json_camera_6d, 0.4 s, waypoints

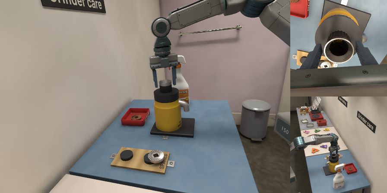R 87 -57 718, 13 93 35, 99 -14 1, 67. Base. Camera 1320, -12 -92 -36
{"arm": {"position": [0.087, -0.057, 0.718], "rotation": [-0.062, -0.350, 0.935, 0.990, -0.141, 0.013], "gripper": 0.067}, "base": [0.000, 0.000, 0.000]}

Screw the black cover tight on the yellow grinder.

{"arm": {"position": [0.087, -0.057, 0.718], "rotation": [-0.766, -0.133, 0.629, 0.630, -0.349, 0.694], "gripper": 0.067}, "base": [0.000, 0.000, 0.000]}
